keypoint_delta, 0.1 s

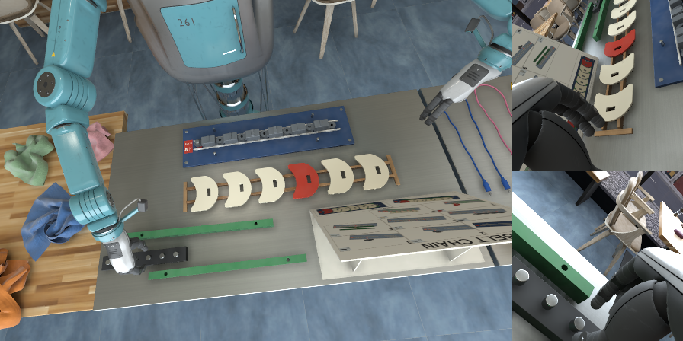R -379 684 25, 0 100 0, 11 0 -99, 19, tips 15 23 125, 15 71 126, 7 43 74. L 414 581 386, 0 100 0, 75 0 67, 56, tips 15 -11 124, 21 -82 126, 4 -83 125. Base. Camera 736, -9 93 37, 100 10 0

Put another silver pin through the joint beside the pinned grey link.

R501501501499500505500500496t500500500i500500500m500500500 L500500500503500503497500497t500500500i500500500m500500500
